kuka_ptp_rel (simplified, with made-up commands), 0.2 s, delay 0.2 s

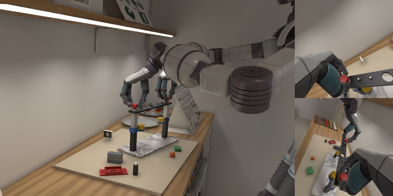R joints 88 34 -82 110 67 -60 21, 619 76 1065, -1 0 -100, 54 84 -1, 22, tips 21 36 153, 34 79 154, 9 79 154. L joints 65 59 -52 110 48 -75 46, 707 321 1064, 0 2 -100, -100 -3 0, 23, tips 22 -36 153, 33 -78 155, 9 -79 154. Torso joints 545. Base. Camera 303 1468 1327, 28 -94 -19, -95 -30 5

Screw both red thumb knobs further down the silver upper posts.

R: PTP_REL {A1 -1.00, A2 -2.76, A3 0.42, A4 1.55, A5 -7.84, A6 -11.30, A7 17.72}
R: GRIP(7.5)
L: PTP_REL {A1 0.61, A2 -0.21, A3 0.35, A4 -4.48, A5 13.17, A6 2.59, A7 -22.70}
L: GRIP(8.0)
